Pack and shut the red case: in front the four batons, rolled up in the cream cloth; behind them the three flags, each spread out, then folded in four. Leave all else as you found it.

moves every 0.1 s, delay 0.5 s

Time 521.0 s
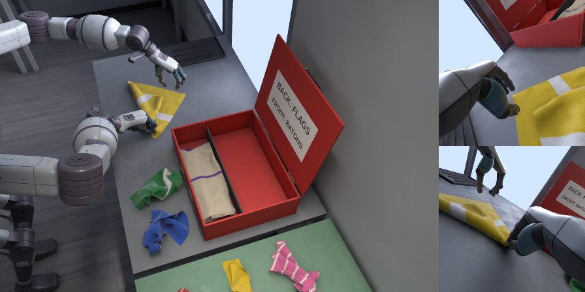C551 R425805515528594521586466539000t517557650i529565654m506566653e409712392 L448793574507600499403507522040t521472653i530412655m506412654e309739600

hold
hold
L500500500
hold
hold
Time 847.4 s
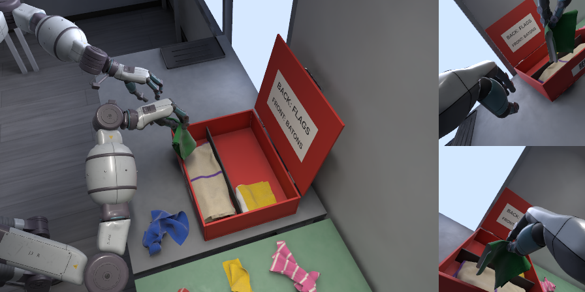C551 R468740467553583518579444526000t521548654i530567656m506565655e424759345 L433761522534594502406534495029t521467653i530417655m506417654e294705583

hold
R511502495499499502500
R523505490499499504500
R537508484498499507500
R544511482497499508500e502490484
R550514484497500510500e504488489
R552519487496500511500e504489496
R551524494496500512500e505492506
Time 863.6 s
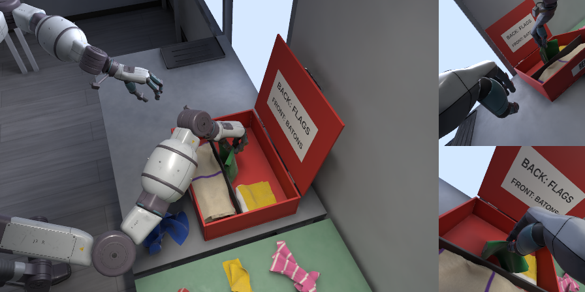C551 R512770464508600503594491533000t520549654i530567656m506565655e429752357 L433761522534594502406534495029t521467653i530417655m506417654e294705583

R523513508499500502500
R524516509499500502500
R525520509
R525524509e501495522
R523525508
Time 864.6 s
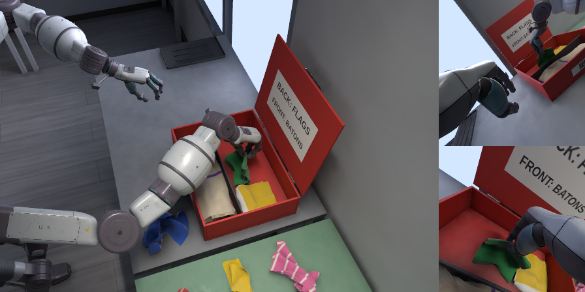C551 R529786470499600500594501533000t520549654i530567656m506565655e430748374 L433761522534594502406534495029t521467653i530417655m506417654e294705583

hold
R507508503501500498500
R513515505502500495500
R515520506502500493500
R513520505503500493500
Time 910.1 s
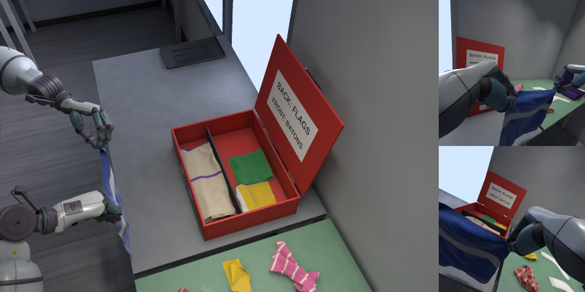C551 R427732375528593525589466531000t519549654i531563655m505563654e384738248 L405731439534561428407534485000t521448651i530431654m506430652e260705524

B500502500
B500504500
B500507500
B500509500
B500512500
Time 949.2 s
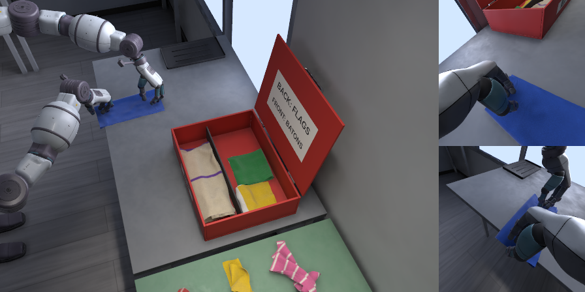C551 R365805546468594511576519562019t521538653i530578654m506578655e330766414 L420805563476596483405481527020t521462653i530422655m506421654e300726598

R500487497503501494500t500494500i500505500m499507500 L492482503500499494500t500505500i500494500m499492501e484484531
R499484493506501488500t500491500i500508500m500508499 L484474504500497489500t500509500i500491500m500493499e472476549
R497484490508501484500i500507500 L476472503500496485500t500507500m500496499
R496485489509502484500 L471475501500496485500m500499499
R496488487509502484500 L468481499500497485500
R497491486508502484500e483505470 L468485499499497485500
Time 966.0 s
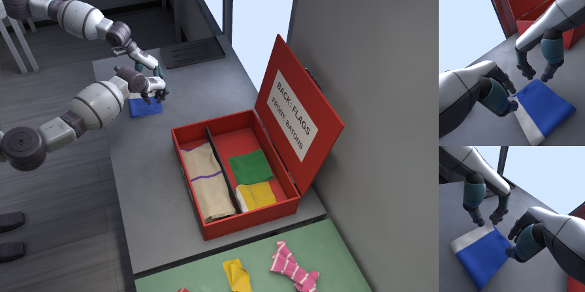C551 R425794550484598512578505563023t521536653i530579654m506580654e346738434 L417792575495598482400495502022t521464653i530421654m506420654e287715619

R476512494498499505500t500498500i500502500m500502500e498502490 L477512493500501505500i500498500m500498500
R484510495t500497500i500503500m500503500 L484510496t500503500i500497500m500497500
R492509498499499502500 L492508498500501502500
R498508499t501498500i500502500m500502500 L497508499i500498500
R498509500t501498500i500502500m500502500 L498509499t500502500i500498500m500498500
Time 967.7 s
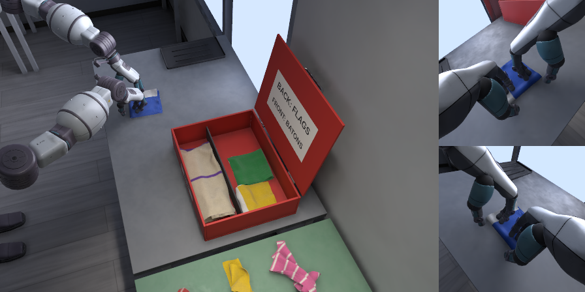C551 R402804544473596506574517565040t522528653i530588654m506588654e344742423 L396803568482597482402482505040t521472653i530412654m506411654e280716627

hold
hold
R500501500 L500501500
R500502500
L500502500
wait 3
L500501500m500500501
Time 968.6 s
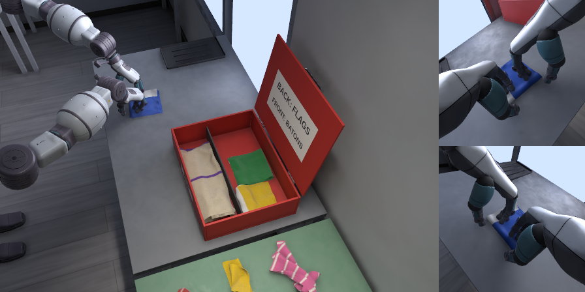C551 R402805544473596506574517565040t522528653i530588654m506588654e344742423 L396804568482597482402482505040t521472653i530412654m506411654e280716627

L500502500
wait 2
R496501499 L496502499
R492501497 L491502497e495495505
R486501494 L484502495
R481501493 L479502492
R475501491 L474502490
R472501489m500501501e495499478 L470502489m500499501e486494513
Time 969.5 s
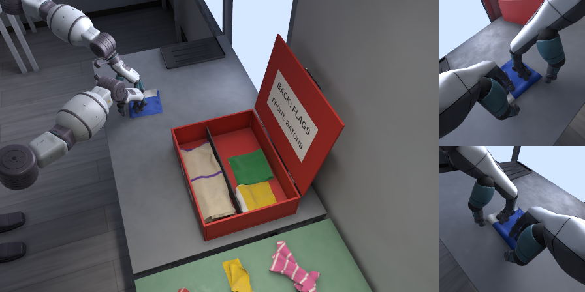C551 R401805544473596506574517565039t522528653i530588654m506588654e343742422 L395804568482597482402483505040t521472653i530412654m506412654e280716627

R468501488e495498476 L466502487e484494514
R466500487 L463502486e482495515
R465502487 L463502486e484497513
R468501488 L465502487e486497511
R472502489 L469502488m500499500
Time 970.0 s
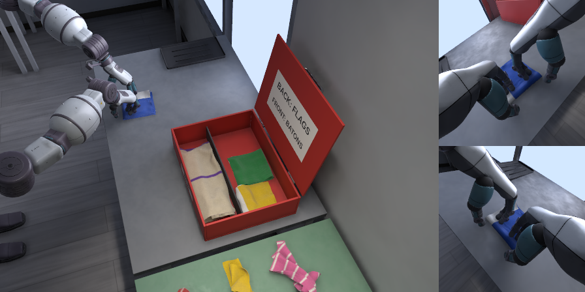C551 R391805540473596506574517565039t522528653i530588654m506588654e342743414 L385804564483597482402483505040t521472653i530412654m506412654e274714632

R476501491 L474502490
R483501493 L481502493
R488501496m500499500 L487502495
R494501498 L493502497m499499500
hold
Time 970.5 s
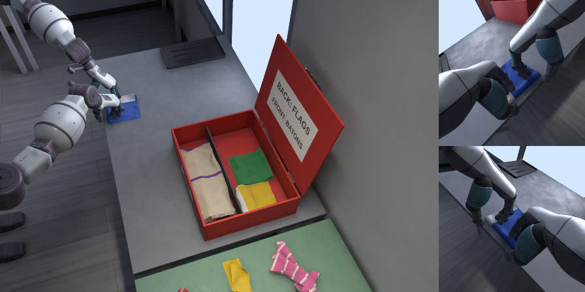C551 R376805534474596506574516565040t522528653i530588654m506589655e338743403 L368804558483597482402483505040t521472653i530412654m506412655e267712638

hold
hold
R499499499503500494500m500501500 L498500499501500493500
R497497498507500488500 L497498499502500486500m500499501
R494499497510500484500 L495499498502500481500m501500501e479515512
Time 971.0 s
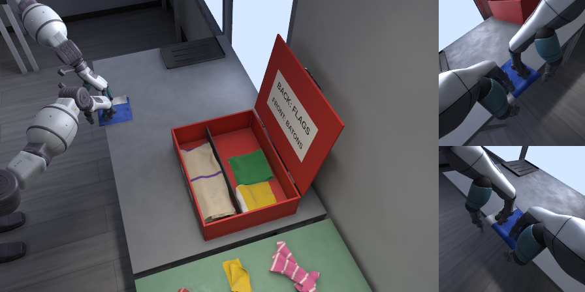C551 R370805532473596506574517565039t522528653i530588654m506588655e337744400 L362804555482597482402483505040t521472653i530412654m505411654e264712640

R493501498511500483500 L495500497502500480500
R494506498511500483500 L494506497502500480500
R495507499511500483500 L495508498501500480500m500501499
R495507499511501483500e478525482 L496508498501499479500
R495507499511501482500e475528484 L496507499502499479500
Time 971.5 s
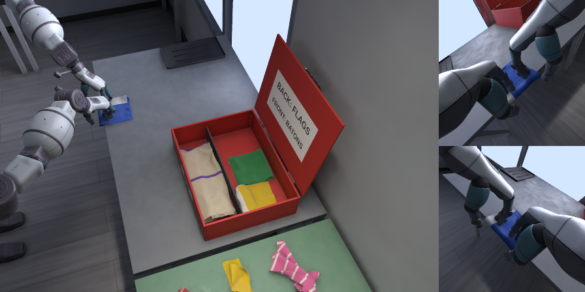C551 R370804532486598513576502565040t522528653i530588654m506589655e334746394 L362804555497599484400498505041t521472653i530412654m505410655e259715643

R496507498511502482500e472533486 L495507498502499479500
R497508498511502482500e468537488 L496507499502499479500
R497509499512502483500 L497509499501498479500
R498508500512502482500 L499508500501498479500
R499508500512502482500 L499508500501498479500e477542491
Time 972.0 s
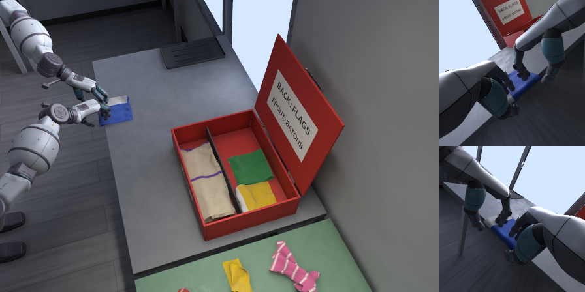C551 R369807532515594531572468562040t522528653i530588654m506589655e323757384 L361807554531594487405531505040t521472653i530412654m506412654e246733647

R501506500512503482500m500499500 L500507501502498478500i500501500e479539489
R503506500512503483500t500502500 L501506501502498478500t500498500m500501500e482538487
R503505500512503483500t500505500i500497500m500498500e447551513 L502506501501498479500t500500501e485536485
R503504500511504483500t500502501i500498501m500498500e445550518 L503504501501497480500t500501500m500499500e490532485
R504502500510504485500t500501500i500500501e448545522 L503501501501497482500t500497500i500502500m500501500
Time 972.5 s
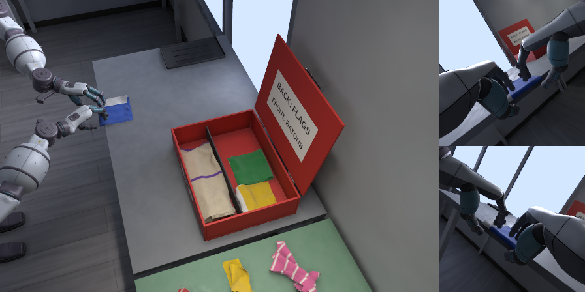C551 R368810532542578546559438552040t522528653i530588654m506589655e306776380 L361809554561579491421562503040t521472653i530412654m506412654e234754645

R503501499507503490500t500504499i500497499m500497499 L502499501500498488500t500498500i500501500
R502498499t500502500i500496500m500497500 L502496501t500496500i500504500m500505500
R501494499t500499500i500499500m499500500 L501494501t500496500i500504500
R500495500t500502500i500498500m500499500 L499496500t500496500i500504500m500505500
R500497500t499500500m500499500 L499498500t500498500i500501500m500501500
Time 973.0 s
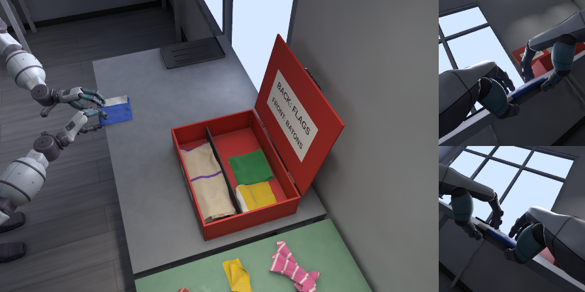C551 R370810533563554556541416536035t522531653i530587655m506586655e282799386 L363809555584554495446584503039t521472653i530413654m506412654e228769638

Ri500499500m501500500 Lt500495499i500503500m500501500
Rt500503500i500497500m500499500 Lt500499500i500501500m500501500
Rt501507499i500495499m500497499 L500500500t500498500i500501500
Rt500500501i500499500m500499500 Lt500501500
Rt500499500i500500501 Lt500501500
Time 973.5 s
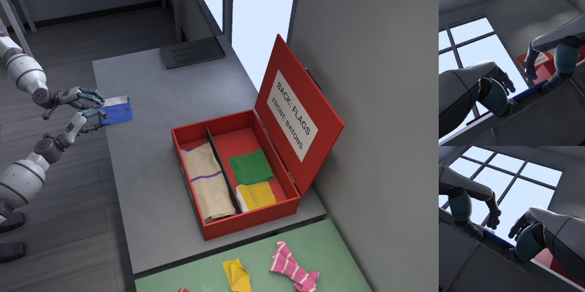C551 R371808532565550557538413533029t522534653i530583654m506584654e278802388 L363807555586550496450587502028t521466653i530418654m506418654e227770638

Rt499497501i500502501m500499501
Rt500499500
Rt500501500i500498500m500499500 Lm500501500
R500501500t500501500i500498500 L499501500m500499500
R499502499t500504499i500496499m500498499 L499502500t500497500i500502500m500501500
R499503499t500501500i500498500m500499500 L499502500t500498500m500502500
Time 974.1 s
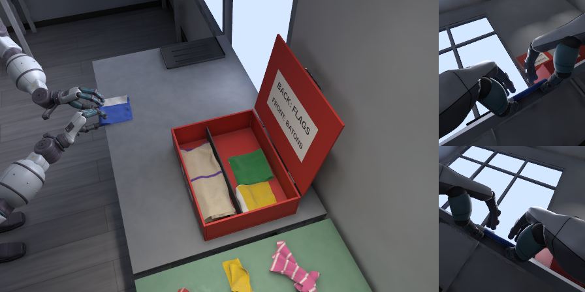C551 R371808532565550557538413532026t521535653i530581655m506582655e278802388 L363807555586550496450587502025t521465653i530419654m506419654e227770638

R499502499t500504500i500496500m500496500 L499502500t500496500i500504500m500504500
R499502499i500496500m500496500 L498503500t500497500i500504500m500504500
R498502499t500504500i500495500m500495500 L498503500t500497500i500504500m500505500
R498503499t500504500i500496500m500495500 L498503500t500497500i500504500m500505500
R499502499t500504500i500496500m500495500 L499502500t500497500i500504500m500505500
R499503499t500504500i500494500m500495500 L499503500t500497500i500505500m500505500
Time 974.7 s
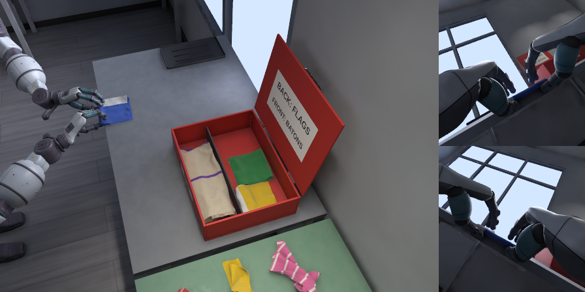C551 R371809532565550557538413532021t522537653i530577655m506580654e278802388 L363808555586550496450587502022t522463653i530421654m506420654e227770638

R499502499t500504500i500494500m500495500 L499502500t500497500i500505500m500505500
Rt500504500i500493500m500495500 Lt500497500i500505500m500505500
Rt499505500i500492499m500495500 Lt499496500i500505500m500505500
R500501500t499506500i500492498m500494500 Li500506500m500505500
Rt500502499i500494498m500493499 Lt500495500i500507499m500506499
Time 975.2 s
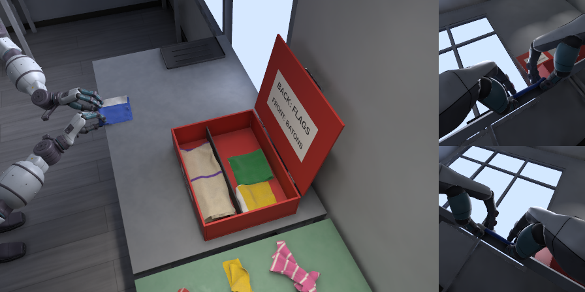C551 R370810531565550557538413532008t522543653i530571655m506572654e276803388 L362809555586550496450587502010t522458653i530427655m506428654e226771637

Rm500492498 Lt500494500i500508499m500507499
Rt500510497i500491497m500496497 Lt500496499i500506498m500504498
Rt500514497i499489497m501496497 Lt500491497i499509497m500506497
Rt500517496i499488496m501495497 Lt501487496i499512496m501507496
Lt501487496
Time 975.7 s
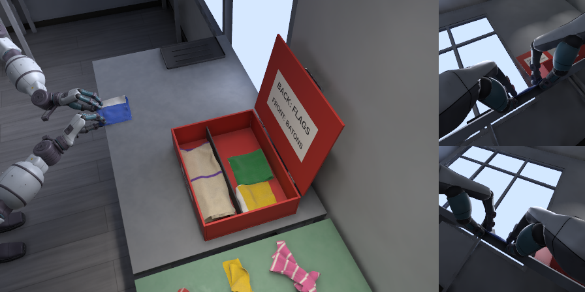C551 R370810531566550557538413532003t522544655i530567656m506568656e276803388 L362809555586550496450587502003t521456654i530432656m506433656e226771637

Ri499488496
R501498500499500501500 L500499501
R502487501498499503500 L501488501500501503500
R503475501497499504500e529477487 L502476502500501505500e502482511
R504467500497499505500e537470486 L504467502499501506500e505476513
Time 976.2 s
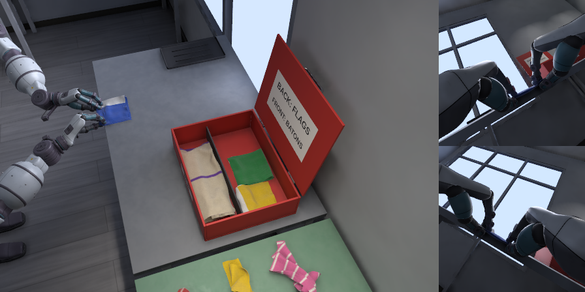C551 R370810531566549557537413532002t522544655i530565656m506567656e276803388 L362809555587550496450587502000t522455654i530434656m506435656e226771637

R504467500497499506500e538467487 L504467502499501507500m500505498e505476513
R505468501497499506500e537468490 L505467502499501507500e506476512
R507468502497499505500e536467492 L506468503499501506500e507476511
R508468502497498505500 L508468503499501506500e508475510
R509468502497498505500 L509468504499501506500e509474510
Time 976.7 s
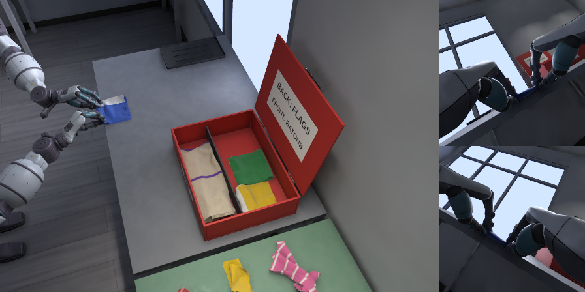C551 R370804532563553556540415535001t522544655i530565656m506567656e285796384 L362803555585553495447585502000t522455654i530435656m506436655e227766641

R509468503497499505500 L509468504499501506500e510473509
R510469503496499506500 L509469504499501506500e510472509
R511467503497499506500 L510468504500501506500
R512468503497499505500 L511469504500502506500
R512470503497499505500 L512469505499502506500
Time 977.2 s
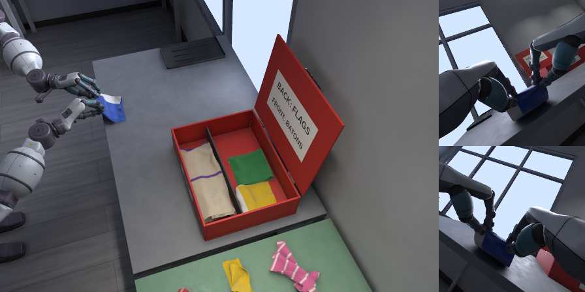C551 R373788532557561555547421539001t522544655i530565656m506567656e302780380 L365787556578562492438578501000t522455654i530434656m506437655e231754646

R513469504497498505500 L513469506499501506500e511469505
R514470505497499506500 L514470506499501506500e513467504
R516470505497499505500 L515470506499501506500e513467503
R517471504497499505500 L515472506499501506500e512469502
R518471504497499505500 L516471506499501506500e513467501
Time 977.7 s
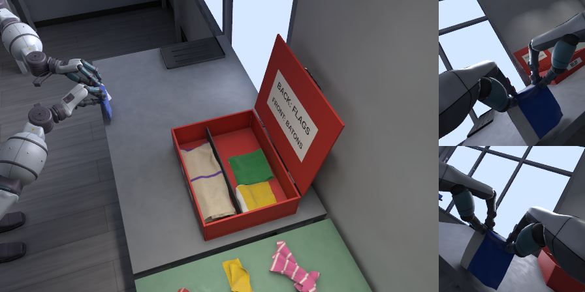C551 R378773534550569552553428544001t522544655i530565656m506566656e316765381 L370772558571569490431572502000t522455654i530434656m506437655e236740649

R518472505497499506500 L517472507499501506500
R519473506497499505500 L518473507499501506500
R520473506497499505500 L520473508499501506500
R521474507497499505500 L521474508499501506500
R523475507497499505500e516469513 L522475509500501506500
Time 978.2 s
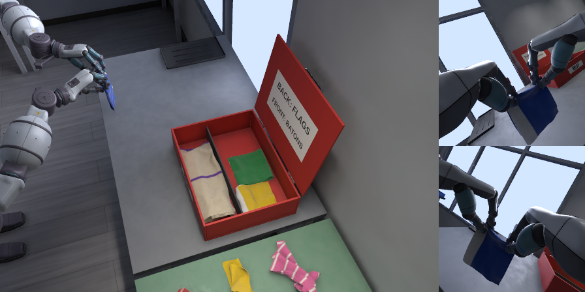C551 R385759536543576549559435549001t522544655i530565656m506566655e326750384 L377758560564576487424565502000t523455654i530434656m506437655e242725651

R521479507497499505500 L520480508500500506500
R514486504 L513487506
hold
L500500502500500500500
hold
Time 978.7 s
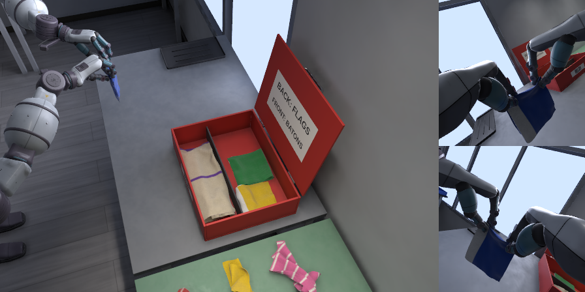C551 R394746539534582546563444553001t522544655i530565656m506566655e335737390 L386745563556582485418557502000t523455654i530434656m506438655e248710649

hold
hold
hold
hold
hold
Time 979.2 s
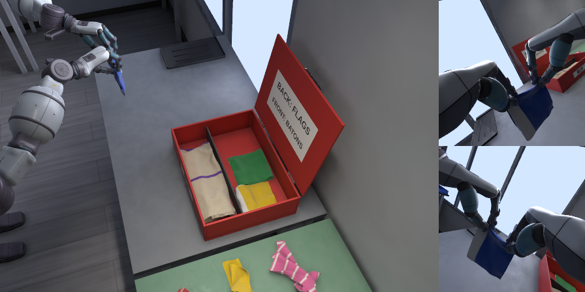C551 R398742541531584545565447555001t522544655i530565656m506566655e337732392 L390741565552584484415553503000t523454654i530434656m506438655e251706648

hold
hold
hold
hold
hold
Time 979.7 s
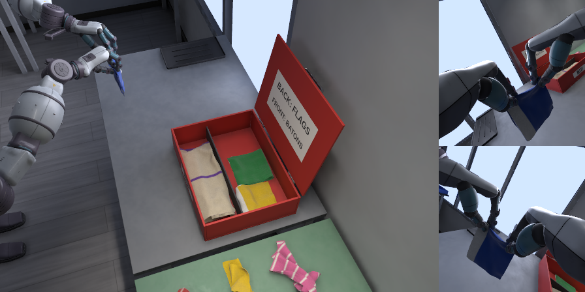C551 R398742541531584545565447555001t522544655i530565656m506566655e337733392 L390741565552584484415553503000t523454654i530434656m506438655e251706648

hold
hold
hold
hold
hold
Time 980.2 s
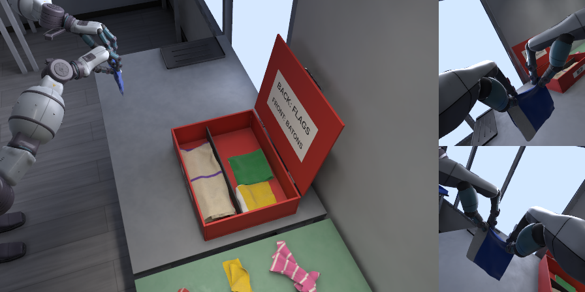C551 R398742541531584545565447554001t522544655i530565656m506566655e337733392 L390741565552584484415553503000t523454654i530434656m506438655e251706648

hold
hold
hold
hold
hold
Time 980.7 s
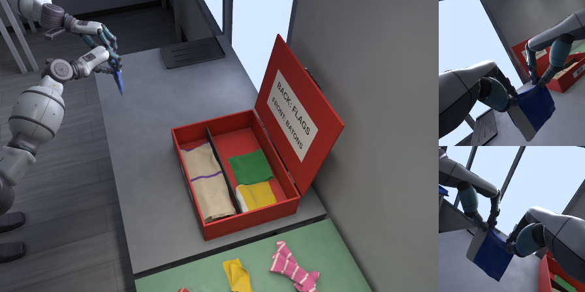C551 R398742541531584545565447554001t522544655i530565656m506566655e337733392 L390741565552584484415553503000t523454654i530434656m506438655e251706648

hold
hold
hold
B501497500
B503494500
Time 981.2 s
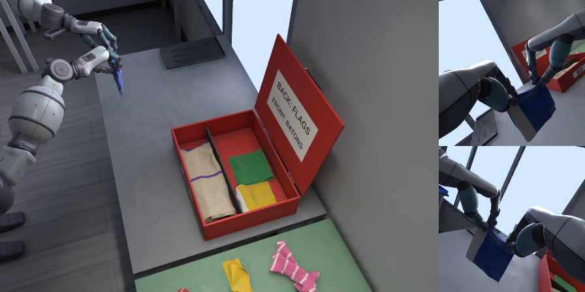C551 R398742541531584545565447554001t522544655i530565656m506566655e337733392 L390741565552584484415553503000t523454654i530434656m506438655e251706648

B505491500
B507488500
B508485500
R502501499 B509482500
B511479500
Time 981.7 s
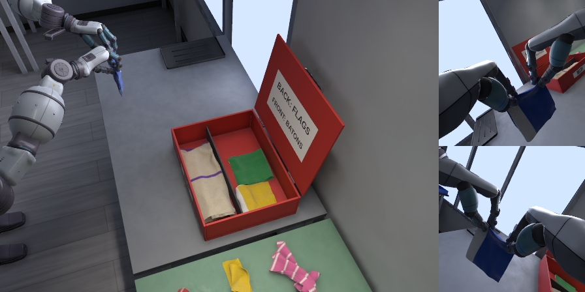C551 R398741541531584545565447555001t522544655i530565656m506566655e338733391 L390740565552584484415553503000t523454654i530434656m506438655e251706647

B512477500
B514474500
B515472500
B516469500
B517467500
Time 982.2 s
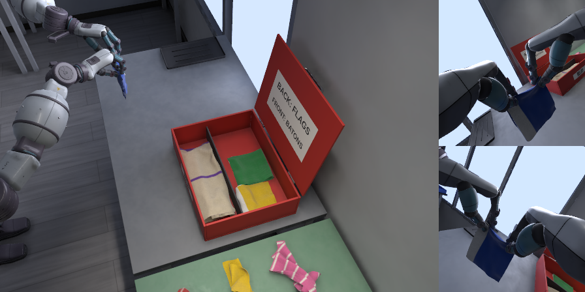C551 R404742535531584545565447555001t522544655i530565656m506566655e344733385 L396741559552584484415553503000t523454654i530434656m506438655e258706642

B518465500
B519464500
B520462500
B520461500
B521460500
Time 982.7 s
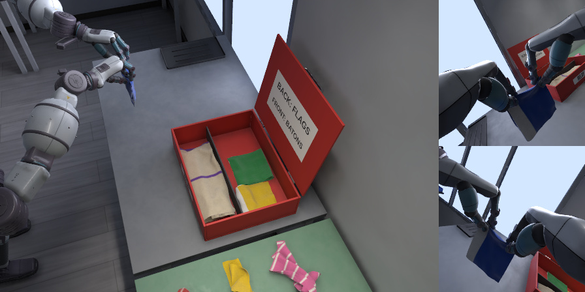C551 R415742524531584545565447555001t522544655i530565656m506566655e356733374 L407741548552584484415553503000t523455654i530434656m506438655e270706630

B522459500
B522457500
B522457500
B523457500
B523457500
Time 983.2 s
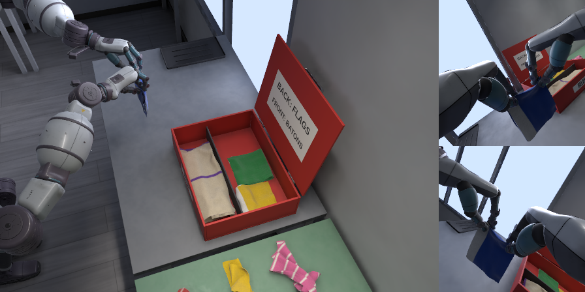C551 R431742510531584545565447555001t522544655i530565656m506566655e371733359 L423741534552584484415553503000t523454654i530434656m506438655e285706616

B523456500
B522457500
B522458500
B521459500
B521459500
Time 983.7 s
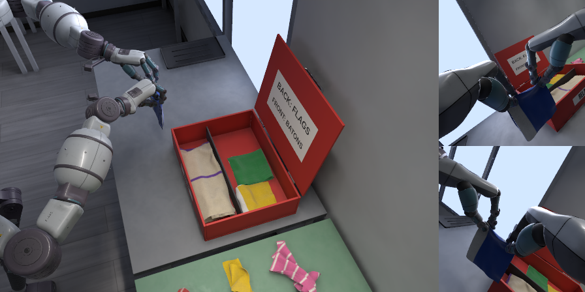C551 R448742493531584545565447554001t522544655i530565656m506566655e389733343 L440740517552584484415553503000t523454654i530434656m506438655e303706599

B521460500
B520462500
B519464500
B518465500
B517467500
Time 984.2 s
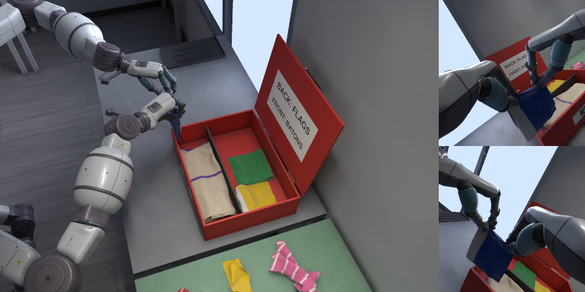C551 R466742477531584545565447554001t522544655i530565656m506566655e406733326 L458741501552584484415553503000t523454654i530434656m506438655e320706583

B516469500
B515472499
B514474499
B512477500
B510480501
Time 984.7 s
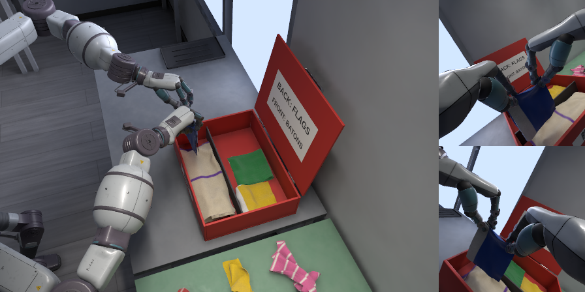C551 R481742463531584545565447555001t522544655i530565656m506566655e421733312 L473741487552584484415553503000t523454654i530434656m506438655e335706569

B509482500
B508485500
B507488500
B505491500
B503494500
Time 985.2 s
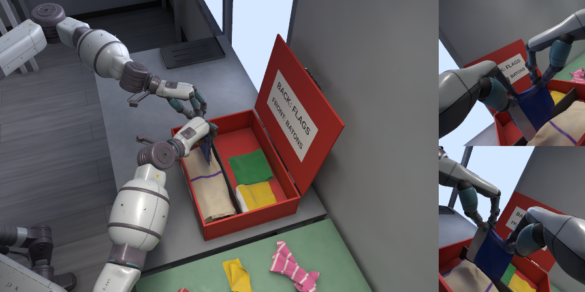C551 R492742452531584545565447554001t522544655i530565656m506566655e432733303 L484741476552584484415553503000t523454654i530434656m506438655e346706559

hold
hold
hold
hold
hold
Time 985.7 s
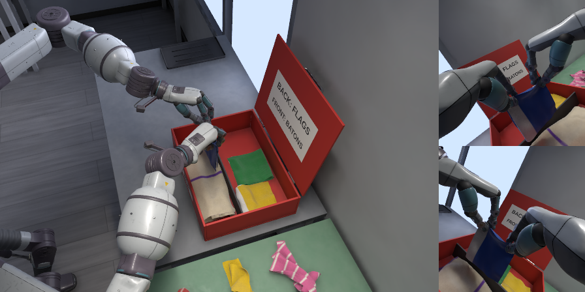C551 R498742447531584545565447554001t522544655i530565656m506566655e436733298 L490741471552584484415553503000t523454654i530434656m506438655e350706555

hold
hold
hold
R500500500 L500500500
R500500500 L500500500
